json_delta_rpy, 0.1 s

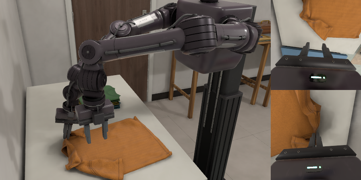R 674 -74 30, 24 0 -97, 96 -14 24, 2. L 609 193 187, 0 0 -100, -100 -1 0, 44. Base. Camera 774 839 685, -38 -81 -44, -91 42 1

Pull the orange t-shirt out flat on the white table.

{"right": {"grip": 0.01}, "left": {"position": {"x": 1.2, "y": -2.5, "z": 0.0}, "rotation": {"roll": 0.0, "pitch": 0.0, "yaw": 2.2}}}
